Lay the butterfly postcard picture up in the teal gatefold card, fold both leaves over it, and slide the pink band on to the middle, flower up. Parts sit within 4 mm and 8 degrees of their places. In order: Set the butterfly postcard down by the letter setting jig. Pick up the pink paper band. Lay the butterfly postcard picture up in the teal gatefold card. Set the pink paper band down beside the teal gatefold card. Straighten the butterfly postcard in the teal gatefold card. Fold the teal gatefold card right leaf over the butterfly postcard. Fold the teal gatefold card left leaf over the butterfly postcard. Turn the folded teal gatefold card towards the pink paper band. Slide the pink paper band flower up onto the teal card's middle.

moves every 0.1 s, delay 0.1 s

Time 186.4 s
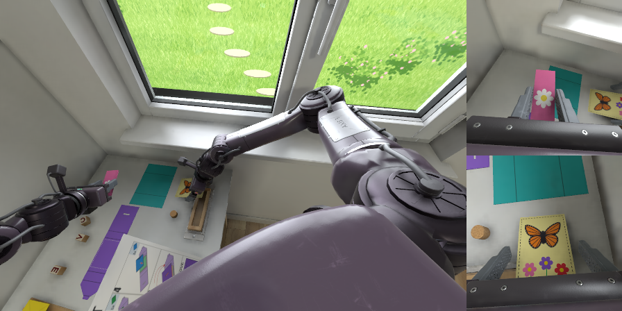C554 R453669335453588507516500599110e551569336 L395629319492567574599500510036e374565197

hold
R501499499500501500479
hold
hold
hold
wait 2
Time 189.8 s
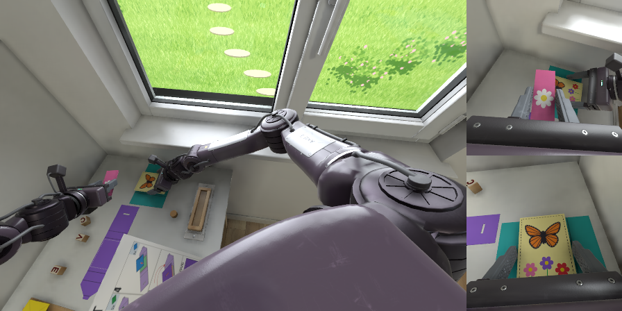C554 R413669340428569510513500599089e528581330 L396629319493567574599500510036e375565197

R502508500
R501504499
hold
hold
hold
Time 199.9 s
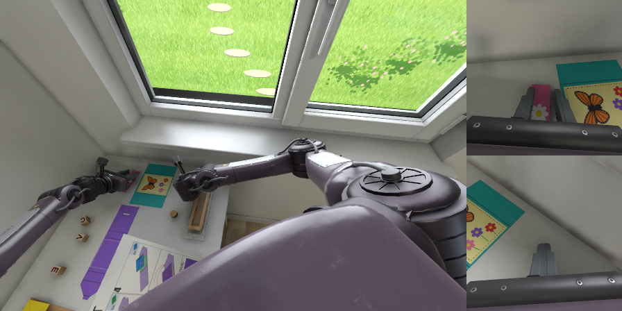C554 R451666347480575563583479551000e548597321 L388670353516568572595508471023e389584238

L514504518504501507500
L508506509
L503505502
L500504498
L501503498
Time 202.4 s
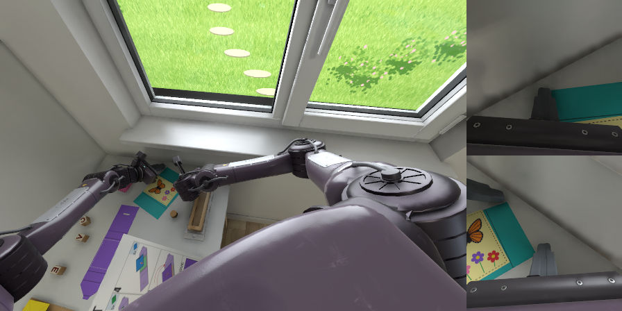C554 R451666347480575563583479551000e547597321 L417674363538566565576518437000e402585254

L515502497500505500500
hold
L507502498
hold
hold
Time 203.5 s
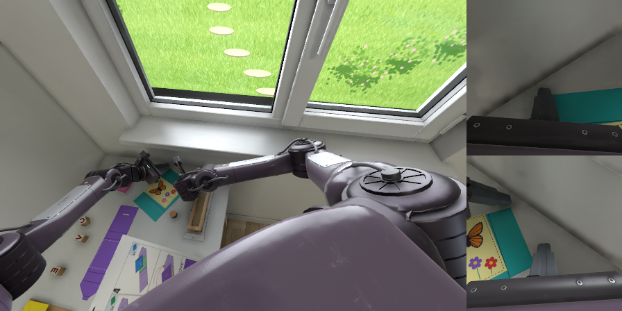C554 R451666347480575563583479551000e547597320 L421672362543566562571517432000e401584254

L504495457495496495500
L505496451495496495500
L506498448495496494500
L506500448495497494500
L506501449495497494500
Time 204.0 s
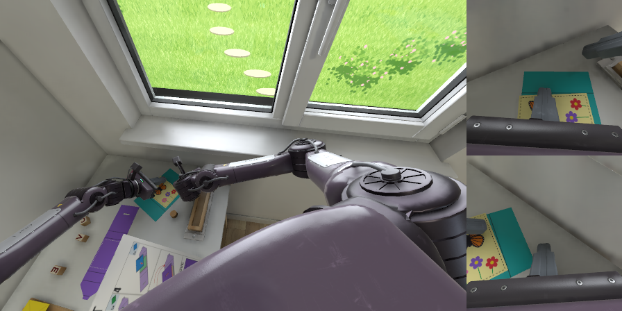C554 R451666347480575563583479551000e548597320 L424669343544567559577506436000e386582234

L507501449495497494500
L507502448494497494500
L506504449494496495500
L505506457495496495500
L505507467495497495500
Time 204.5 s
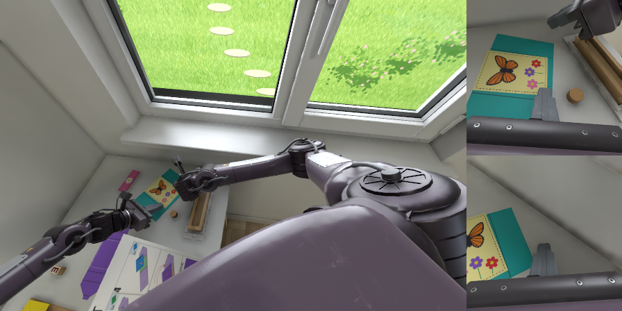C554 R451666347480575563583479551000e548597321 L427670312548568555581490443000e379579213

L503506482497499496500
L502505494
L501505499
L501503500
L501502500
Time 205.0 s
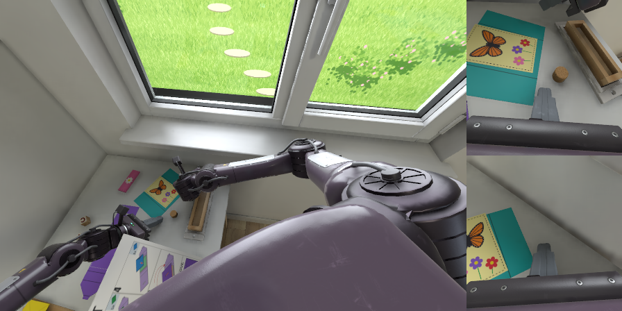C554 R451666347480575563583479551000e547597321 L428673303550568554582483445000e379580207

L500502500
L497503502500502501500
L492503504499503501500
L488503507499504501500
L485503509500504501500
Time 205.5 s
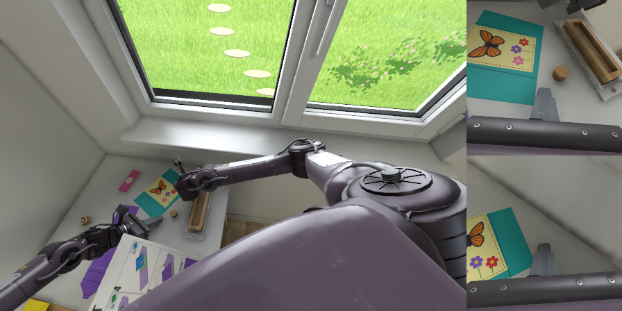C554 R450666348480575563583479551000e547597321 L427674304552568552580482443000e378580209

L483503510500503501500
L485503510500503501500
L484503511501503502500
L483503511501503502500
L486503510500504502500
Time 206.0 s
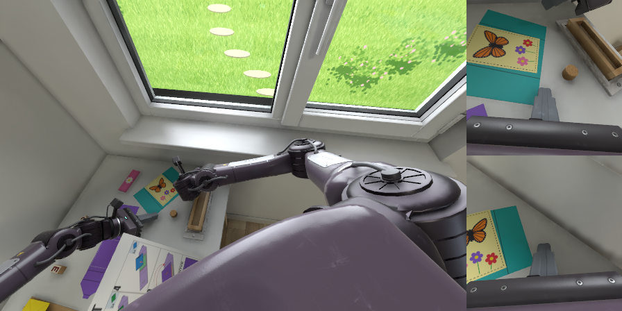C554 R450666348480575563583479551000e547598321 L421674308557567547575482436000e378579215

L485503511500504502500
L486503511500503502500
L487503512500503502500
L487503512501503502500
L487503512501503502500
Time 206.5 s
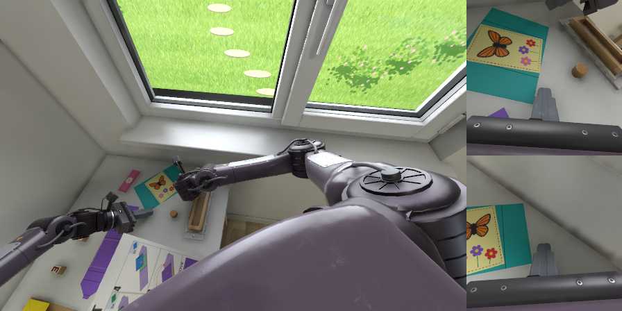C554 R450666348480575563583479551000e547598321 L416674311561568541569481430000e379578222

L491503509
hold
L497502504501499502500
hold
hold
R501500496 L498501503
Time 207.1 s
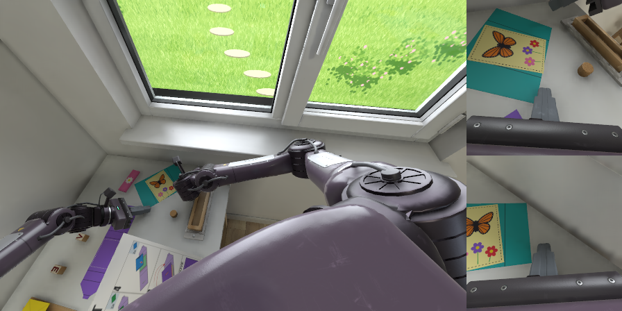C554 R450666348480575563583479551000e547597321 L414674313563568539566481427000e380578226

R502500491500499501500 L499499502
R503500488 L499494501
R504499487500499501500 L501489500500499502500
R504499485500499501500 L499490505500493504500
R503500484500499501500 L495493511500487506500
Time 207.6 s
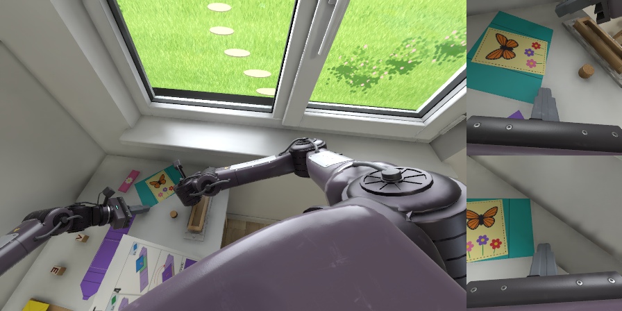C554 R452666342478575563583480552000e549597321 L414672313561569540567483428000e380576223

R500501484500499501500 L493496517499484508500
R496502486 L491498522499484508500
R492502490500498500500 L490498524499484508500
R490503494 L490499523499484508500
R488503497500499501500 L490499522499484508500
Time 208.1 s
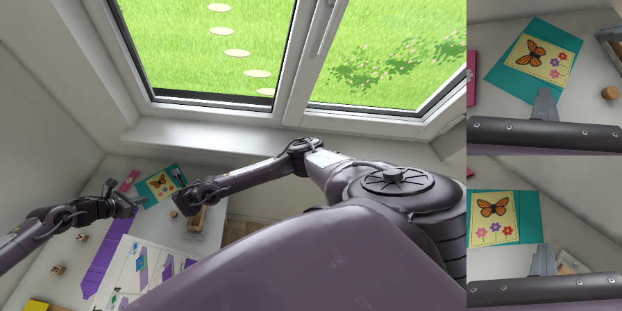C554 R450667335476574562582481554000e547597321 L409670323538576552586492450000e379577222

R488504501500499501500 L490499521499484508500
R488504504500499501500 L490500522499484508500
R488504505500499501500 L490501522499484508500
R488504506500499501500 L490501522499484508500
R490504507501499501500 L489502520499483508500
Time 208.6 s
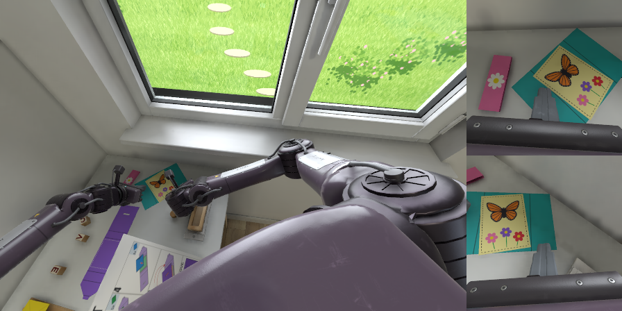C554 R443669336474574562581482556000e540597320 L403670336509581558597505478000e382580229

R492505505501498501500 L491503516499483508500
R495505504 L493504511499485508500
R498504502 L497504506500491505500
R500503499 L500503501
R501503498 L500503499
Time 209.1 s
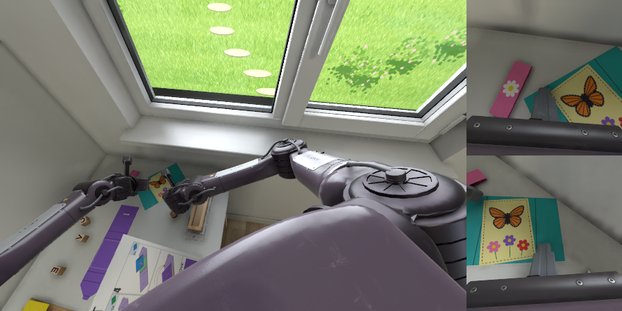C554 R439672339472573562580482557000e536597320 L398672344484582555598517504000e388583237

R501503499 L501502499
R501502500 L501502499
R500502500 L501502500
L502501502
R498501499 L503501503
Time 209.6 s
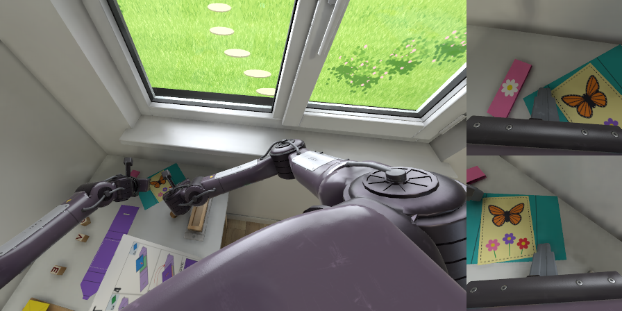C554 R439674339472573562580482557000e536597320 L398674344483581556598517505000e389584238

R497501499 L503501505
R496501499 L504501505
R496501499 L504501505
L505501504
R497501499 L505501503
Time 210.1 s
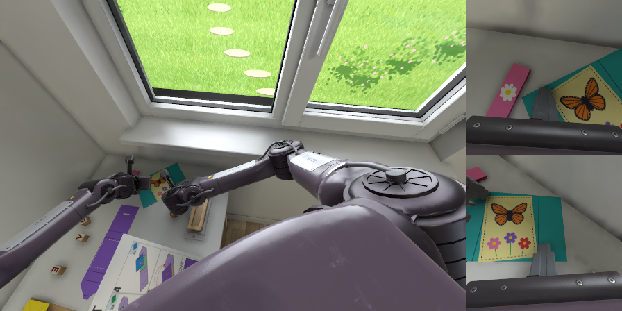C554 R437674339472573562580482557000e534598320 L398674346483581556598518505000e390585241

L504501502
hold
hold
L502501500
R499501499
R498501500 L503501500
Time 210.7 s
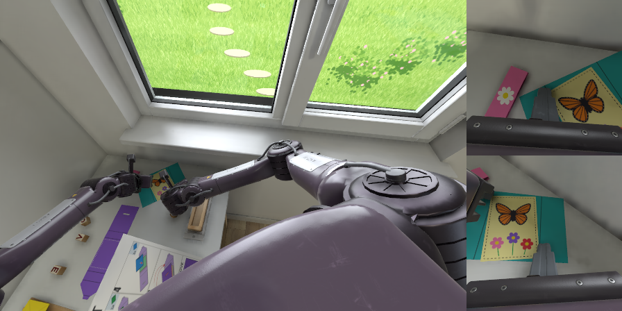C554 R436674339472573562580482557000e533598320 L399674348483581556598518505000e391585242

R497500500 L505500499
R497501500 L505501498
R496500500 L505501498
R496500500e499504497 L504501498
Re499503497 L504501498
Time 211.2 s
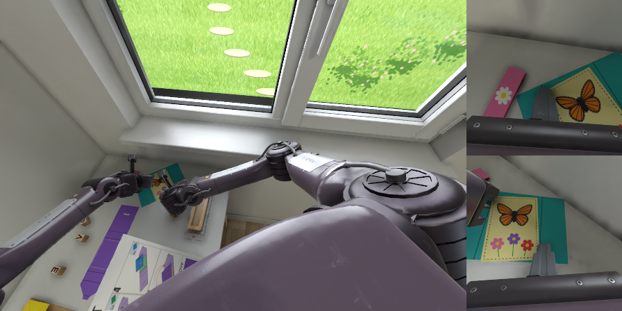C554 R435674339472573562580482557000e533598319 L400674348483581556598518505000e391585242

L503501498
hold
hold
R499498500 L503498498
R499496500 L503496498499502500500
R499494500 L501495500501507500500
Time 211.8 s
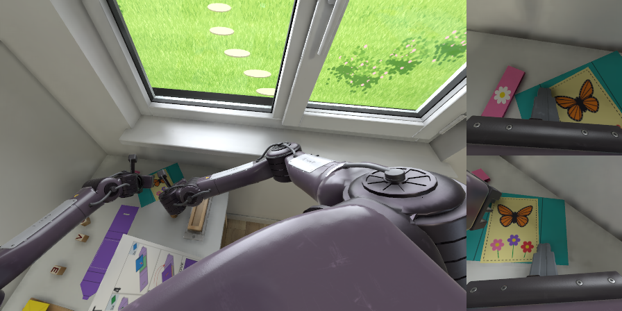C554 R435674339472573562580482557000e533599318 L401674347483581556598517505000e391585241

R499493498500499501500 L500494501503513499500
R492494493500495501500 L499496500504516498500
R483495487500491500500 L498496500504516499500
R474497481500490500500 L496497500504516499500
R470500478500490500500 L497497501504516499500
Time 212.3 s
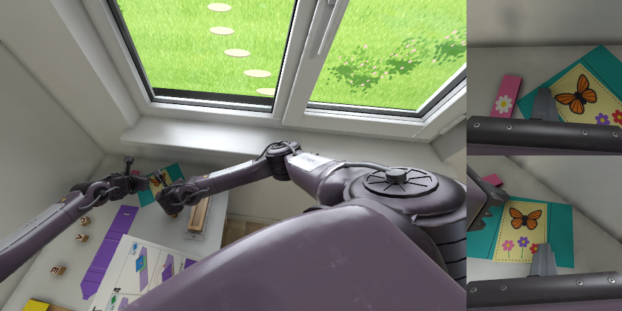C554 R431671336467573560576483563000e532598319 L401672347497579562597517483000e387582238

R472502479500490500500 L497498500503516499500
R478502483500490500500 L498499500503516498500
R489503491 L498499500504516498500
R498503497500498500500 L499500500504516499500
R502503499 L500501499504516499500
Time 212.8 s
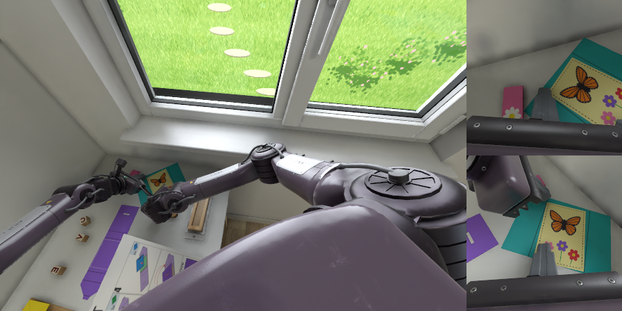C554 R418672327458573554565483574000e523597317 L399671348517575564589516458000e387580238

R502502500 L501501499503515499500
R501502500 L501502499502509500500
L501502500501503500500
R501500499 L501504498
L501503499
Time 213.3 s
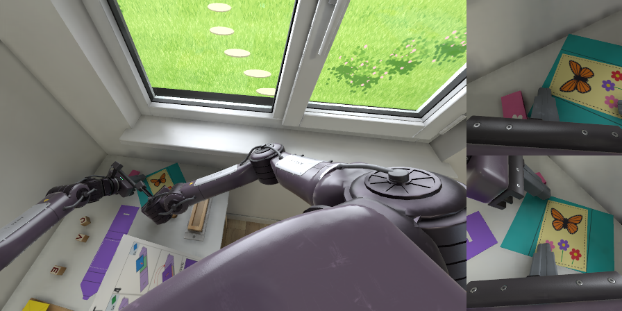C554 R418673327458573553564483575000e522597316 L398673348533571562577518439000e389580241

L502503499
L501503499
R501500501 L502503499
R500500502
R499500502
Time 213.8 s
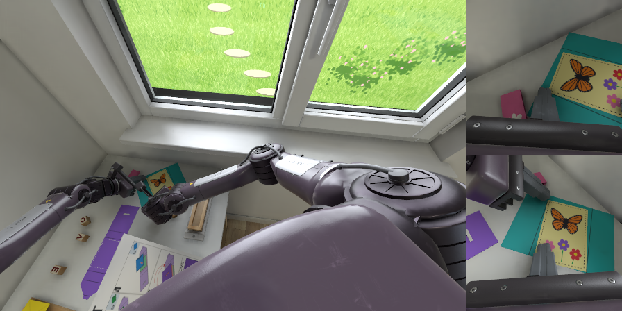C554 R418674327458573553564483575000e522597317 L398674348533570563577518439000e389581242

R498500502 L503503498
R498500502
R499500502
R499500502 L504503498
R499500502 L504503497
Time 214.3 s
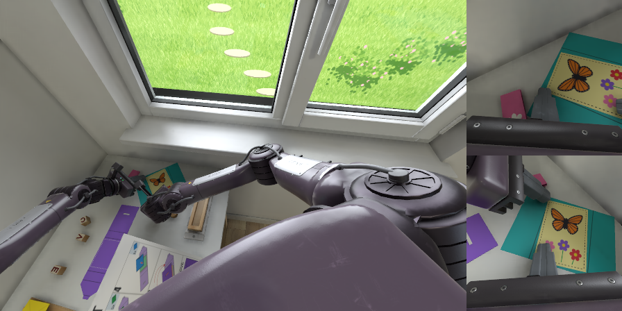C554 R417674328458573553564483575000e521597316 L398674348533570563577518439000e389581242

hold
hold
hold
L503499498
L503496499
L505495501
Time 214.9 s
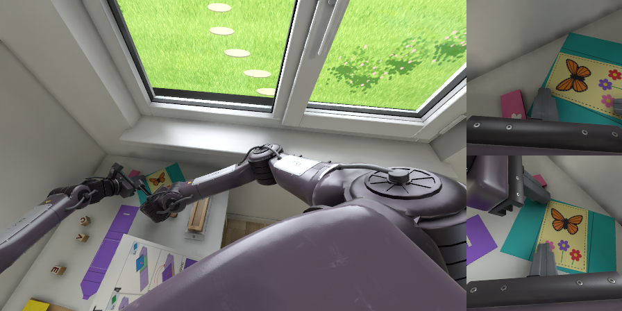C554 R416674328458573553564483575000e521597316 L398674348533570563577518439000e389580242

L507495503
L508497503
L508499503
L506501502
L503502501
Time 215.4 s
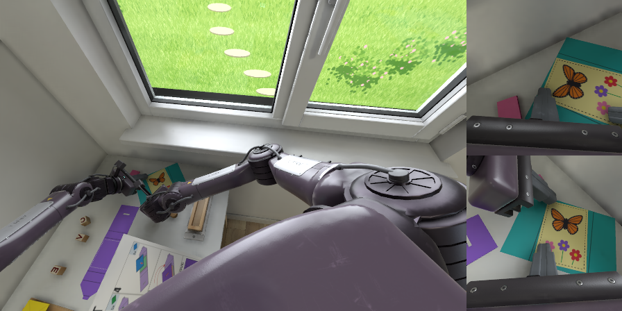C554 R416674328458573553564483575000e521597316 L401672349533571562577518439000e389580242

L501502499
L501502499
L501501500
R501500501 L502501501
L503501502
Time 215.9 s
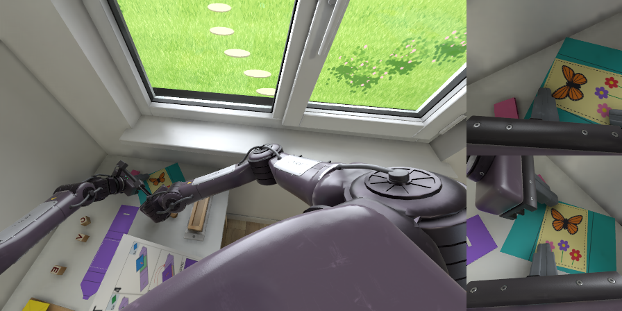C554 R416674328458573553564483575000e521597316 L402674350533571563577518439000e390581243

R501500501 L504501502
L504501502
R501500501 L504501502
L504501502
hold
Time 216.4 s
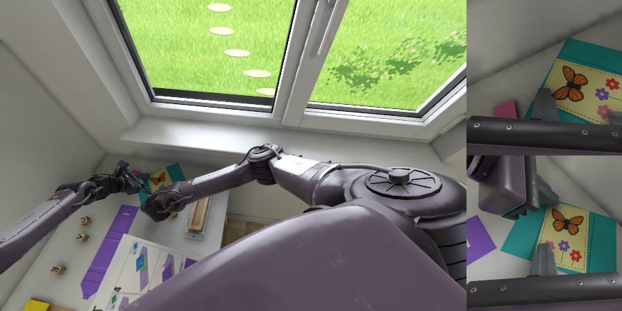C554 R416674329458573554564483575000e521597316 L402674351533571563577518439000e391581244

R500500500
hold
hold
R501497500
R502494502500500501500
R508493511501503502500
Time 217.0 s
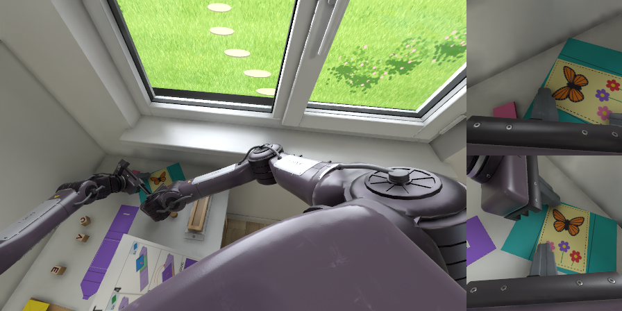C554 R416673329458573553564483575000e521597316 L403674351533571563577518439000e391581245

R515493523503506503500
R522495533503507503500
R525497539503507503500
R527499542503507503500
R527500541504507503500
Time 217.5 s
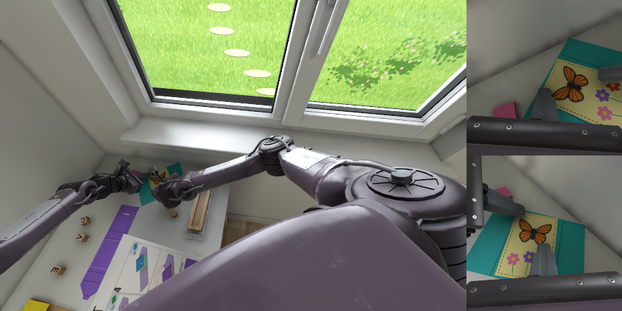C554 R426671345461568561573483566000e527594321 L403674351533571563577518439000e391581244

R523501535504508503500
R518503527503507503500e506502500
R511504515502504502500
R505504504
R501503499
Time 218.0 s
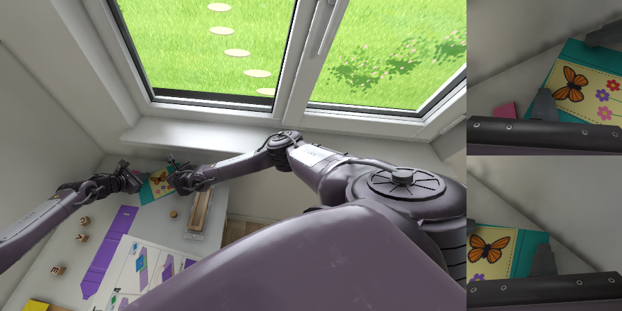C554 R435672360465564569580483557000e533593323 L403674351533571563577518439000e391581244

R500503499
R500503499
R500502499
R500503499 L502501498
R500502498 L502501497
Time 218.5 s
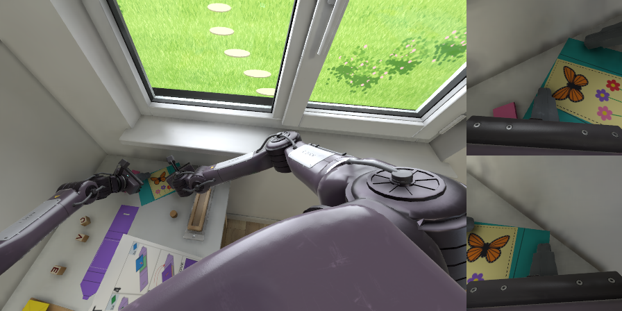C554 R435674360465563569581483557000e532593323 L403674351533571563577518439000e391581244

L502501497
R499502497 L502501496
R499502496 L503501495
L503501494
R498502495 L502501495
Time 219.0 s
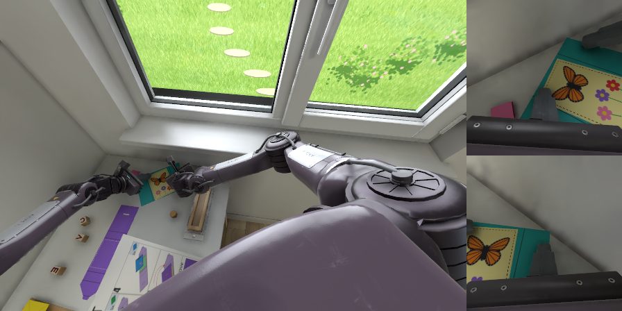C554 R434674360465563569581483556000e532593323 L403673350533570563577518439000e390581243

R498502495 L502501495
R498502495 L502501495
R499502495 L502501495
R499502495 L502501495
hold
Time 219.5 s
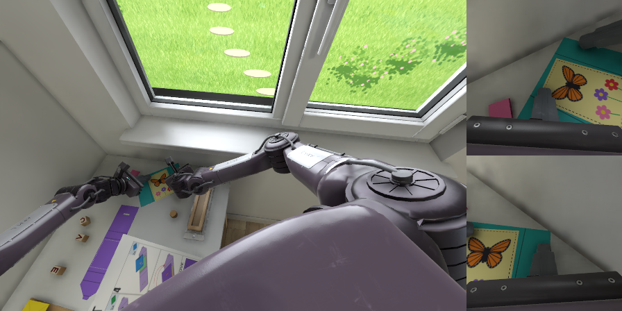C554 R434674359465563569581483556000e531593323 L404673348533571563577518439000e389581241

L502501497
hold
hold
hold
R500502497
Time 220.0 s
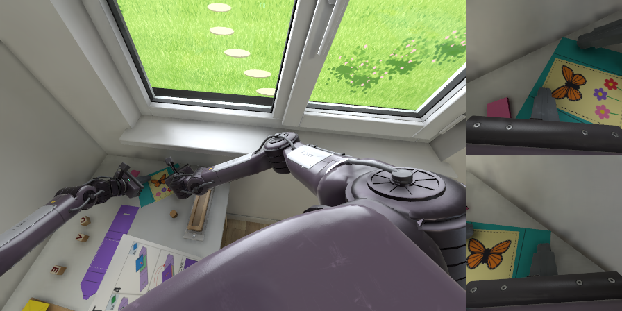C554 R434674358465563569581483556000e531593323 L404674348533571563577518439000e388581241

hold
hold
hold
hold
R500503497
hold
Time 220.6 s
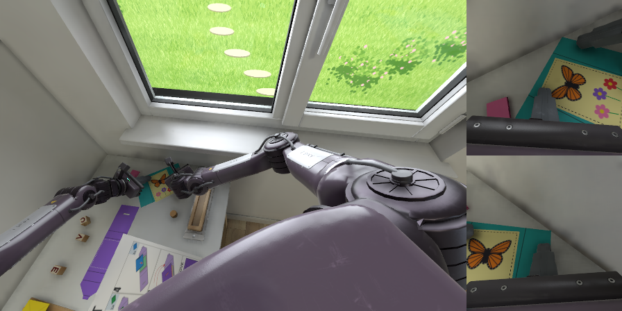C554 R433674358465563569581483556000e531594323 L404674348533571563577518439000e388581241

L500501501
L500501502
L499500504
L499501504
L500501504
L500501504
